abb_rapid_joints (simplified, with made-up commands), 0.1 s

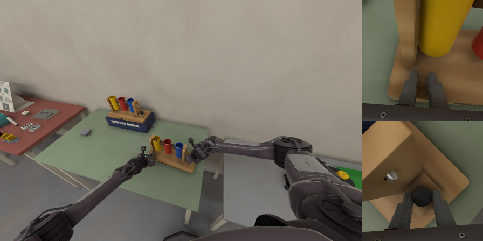R joints 52 48 -87 88 -37 -30 -82, 526 -206 62, 38 9 -92, 24 -97 1, 29. L joints 39 19 -73 55 -7 -8 -128, 638 28 38, 63 -45 -63, -59 -81 0, 14. Torso joints 880. Base. Camera 136 -25 798, 71 -21 -68, -28 -96 0
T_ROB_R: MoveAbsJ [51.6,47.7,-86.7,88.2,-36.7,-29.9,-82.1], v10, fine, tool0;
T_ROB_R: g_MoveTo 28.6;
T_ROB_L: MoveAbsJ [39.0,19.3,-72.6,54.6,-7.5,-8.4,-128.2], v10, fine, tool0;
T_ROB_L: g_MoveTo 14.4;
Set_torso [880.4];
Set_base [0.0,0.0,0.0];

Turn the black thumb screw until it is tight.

T_ROB_R: MoveAbsJ [50.0,46.4,-84.7,88.5,-38.2,-35.1,-73.0], v80, fine, tool0;
T_ROB_R: g_MoveTo 43.5;
T_ROB_L: MoveAbsJ [39.0,18.9,-72.8,53.8,-8.0,-8.4,-128.2], v60, fine, tool0;
Set_base [-0.1,-0.1,0.0];
